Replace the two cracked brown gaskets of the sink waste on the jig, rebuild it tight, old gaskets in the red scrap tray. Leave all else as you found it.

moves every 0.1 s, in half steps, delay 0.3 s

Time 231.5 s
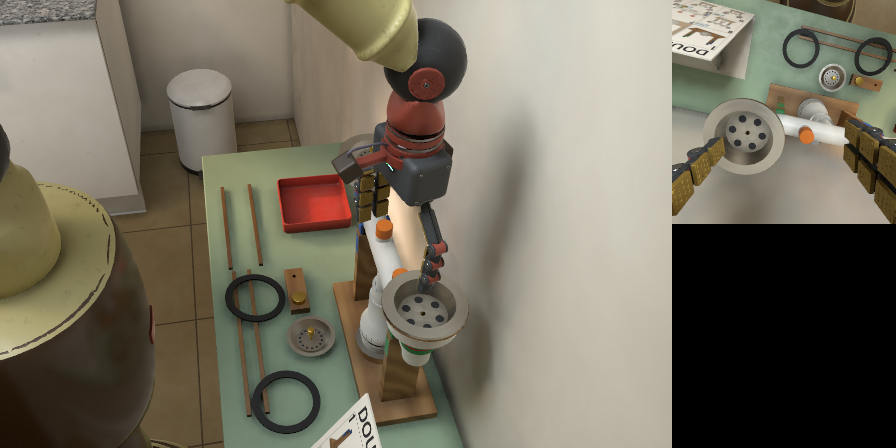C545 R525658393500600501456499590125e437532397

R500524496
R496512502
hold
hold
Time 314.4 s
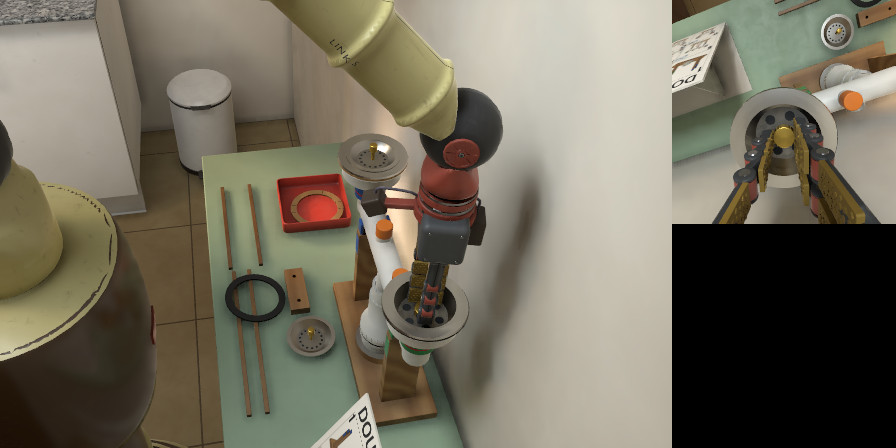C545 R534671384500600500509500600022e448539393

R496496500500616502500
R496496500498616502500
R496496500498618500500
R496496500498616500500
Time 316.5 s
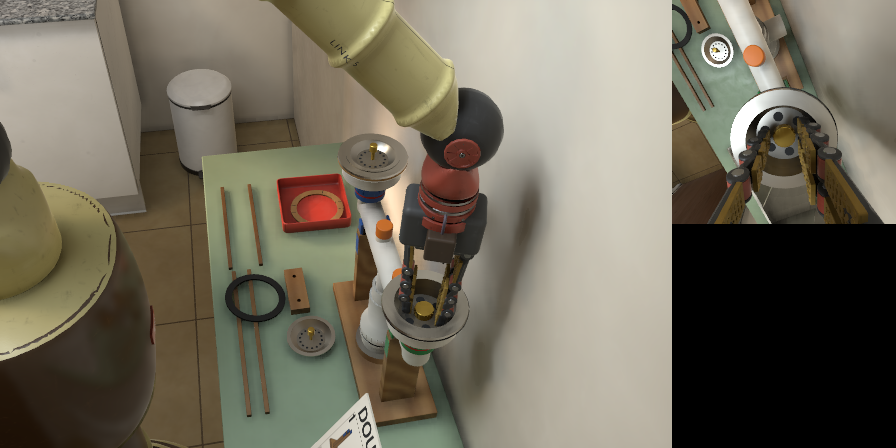C545 R533671384500600500600500493031e449539393

R498498500502386500500
R498498500502386500500
R498496502500384500500
R498496502500384500500
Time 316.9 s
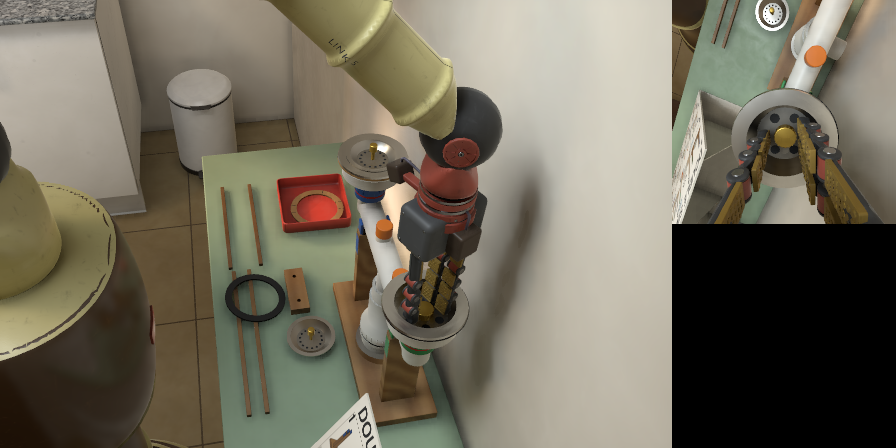C545 R533671384500600500573500568031e449539393

R496496502500386500500
R496496500502386500500
R498496500502386500500
R498498500500384500500
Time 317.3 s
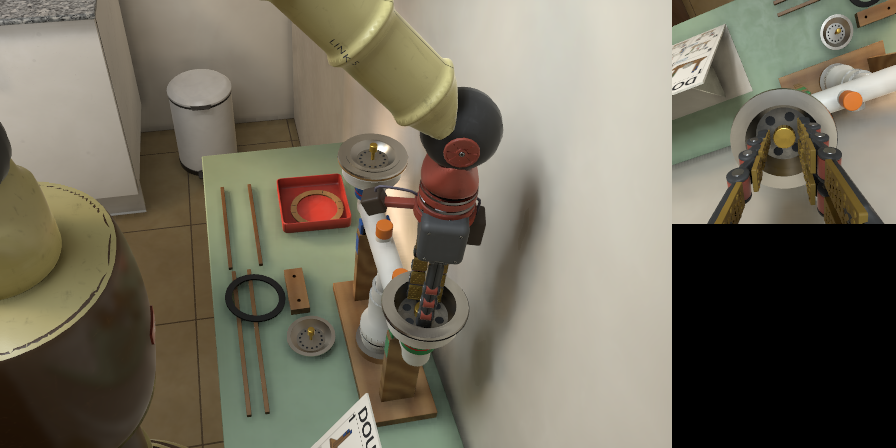C545 R533671384500600500501500600031e449539393

R498498500500384498500
R498496500500386500500
R496496500500386500500
R498496502502384500500
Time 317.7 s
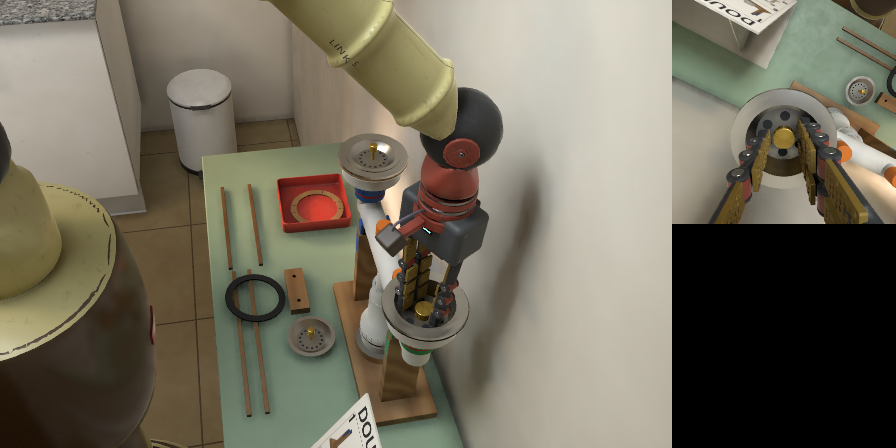C545 R533671384500600500427500569031e449539393

R498498502502384500500
R498496500500386500500
R496498500500386500500
R496496500502392500500
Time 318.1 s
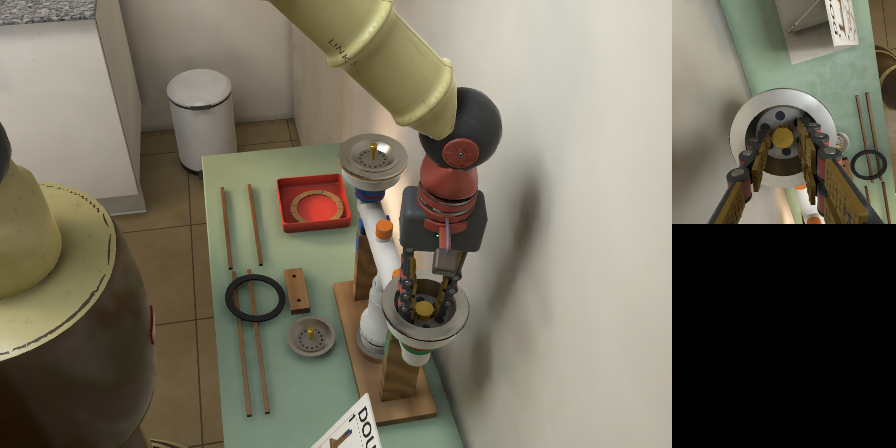C545 R533671384500600500400500494031e449539393

R496496500502430500500
R498496500500472498500
hold
R498496502500500500483
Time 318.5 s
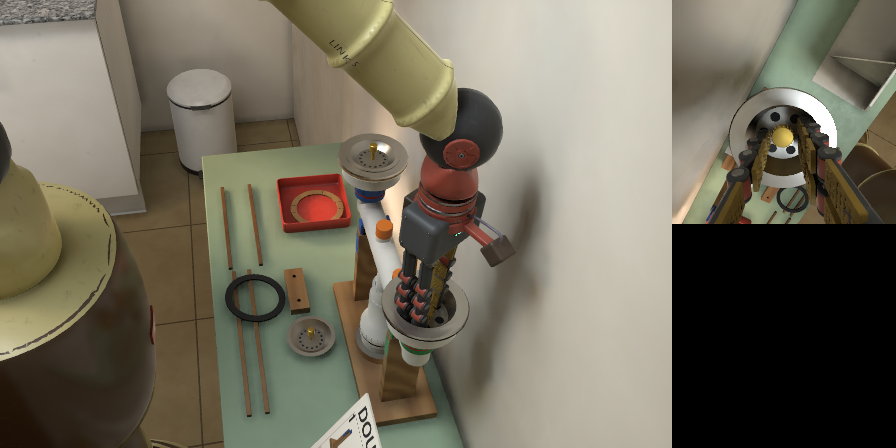C545 R533671384500600500433500426031e449539393

hold
hold
hold
hold
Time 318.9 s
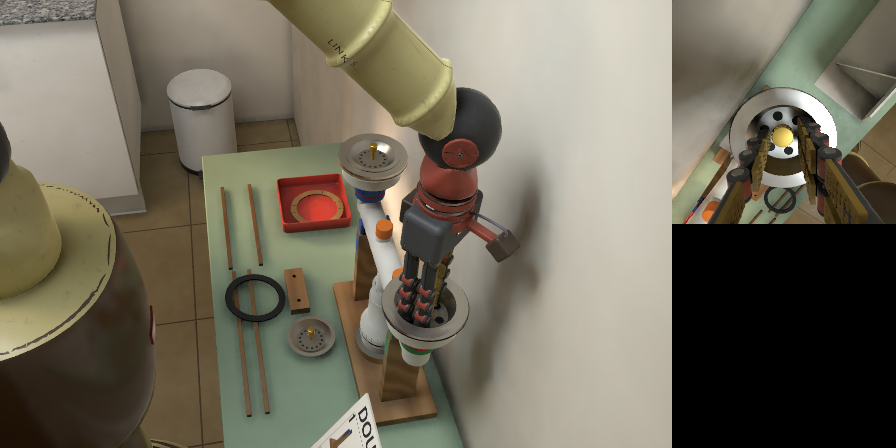C545 R533671384500600500437500423031e448539393

hold
hold
hold
hold
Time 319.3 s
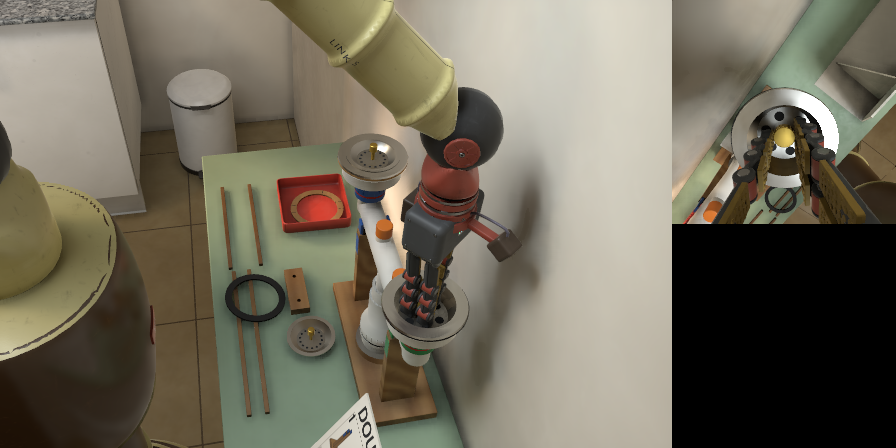C545 R534671384500600500436500423023e449539393

hold
R496496500500508500500
R496496500500546500500
R496496500500588500500
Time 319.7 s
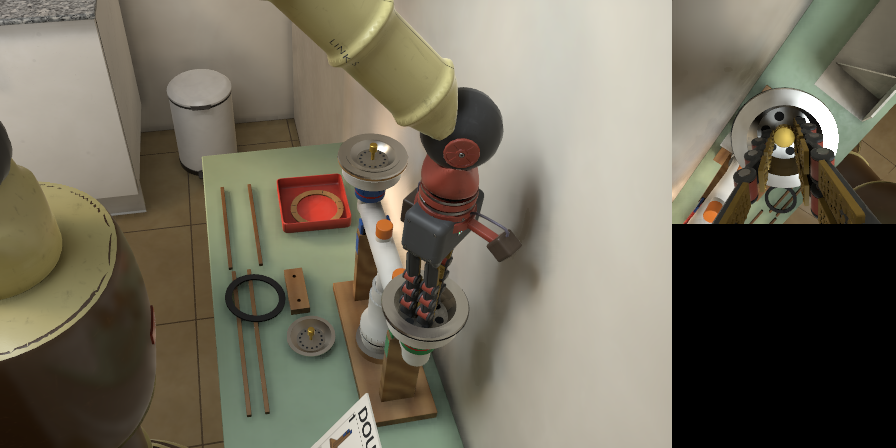C545 R534671384500600500436500423022e449539393

R496496500498610500500
R496496500498616500500
R496496500498616500500
R496496500500616500500
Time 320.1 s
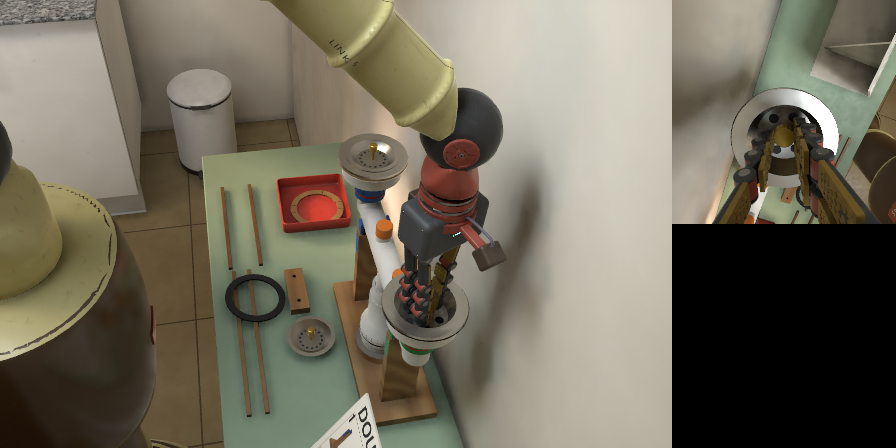C545 R534671384500600500416500446022e448539393

R494496499500616500500
R494496499500616500500
R496496500498614500500
R496496500498614500500
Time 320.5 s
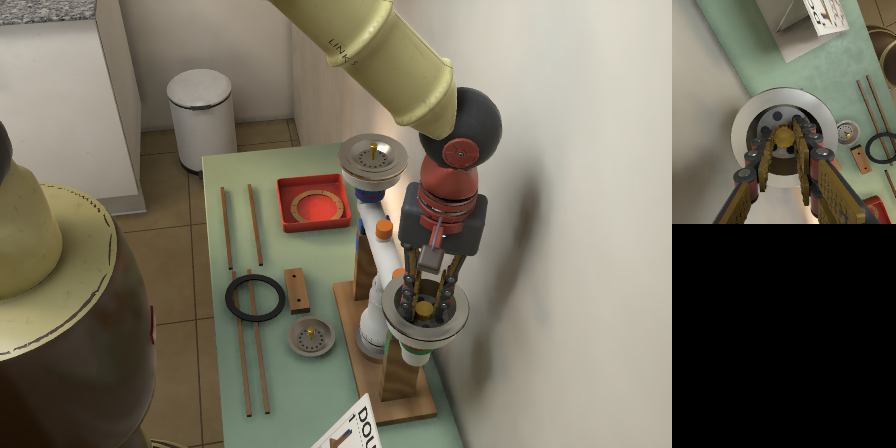C545 R534671384500600500403500524022e448539393

R496496500500616500500
R496496500500616500500
R496496500500616500500
R496496500500616500500
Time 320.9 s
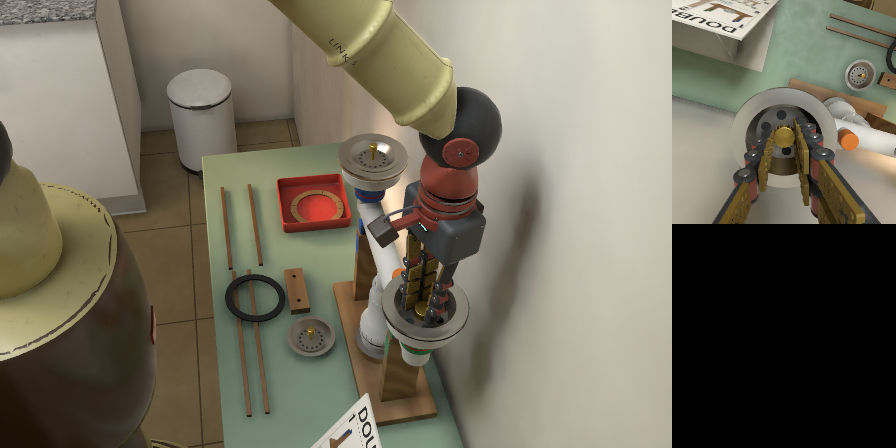C545 R534671384500600500460500592022e448539393

R496496500500616502500
R496496500500616502500
R496496500498616500500
R496496500498618500500
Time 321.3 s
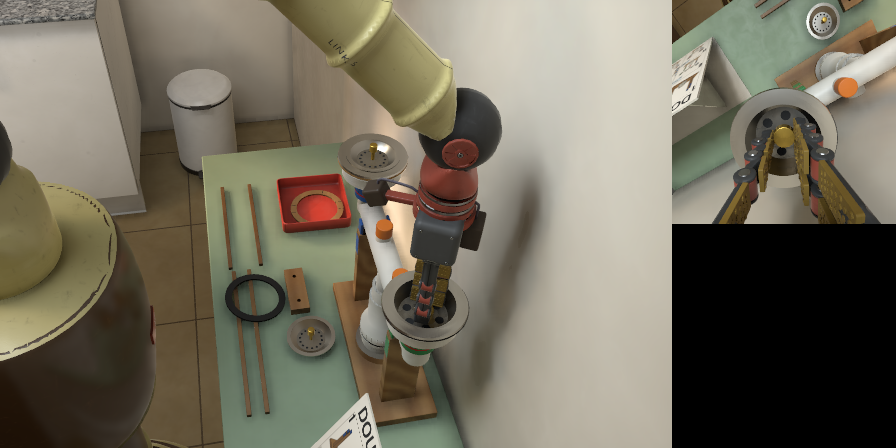C545 R533671384500600500530500595022e448539393

R496496500498618500500
R496496500500616500500
R496498500500616500500
R496498500500610500500
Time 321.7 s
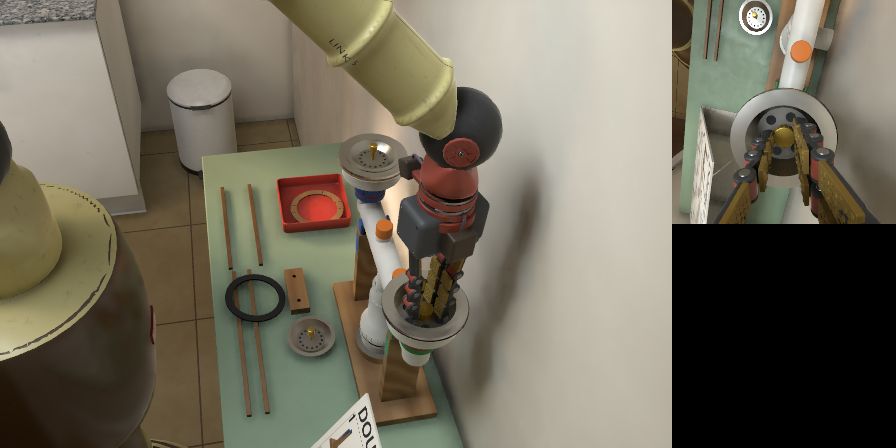C545 R533671384500600500594500534022e448539393

R496498500500572500500
R496498500500530500500
hold
hold
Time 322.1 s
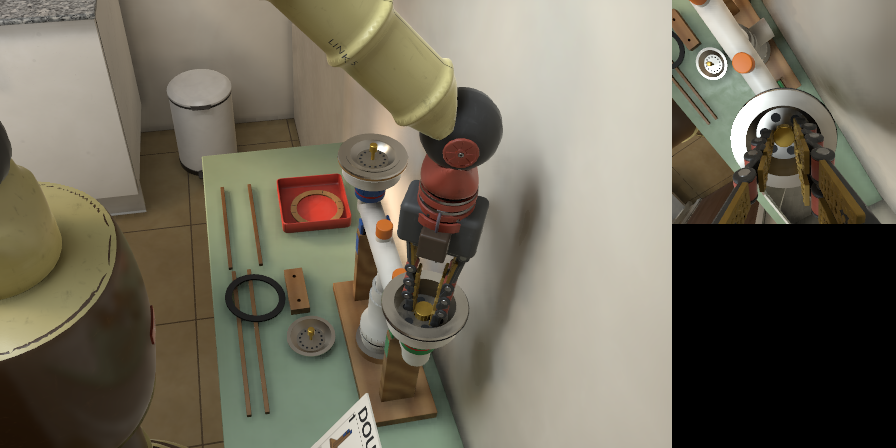C545 R533671384500600500591500459023e448539393

R496498500498502502510
hold
R496498500500500500500
hold
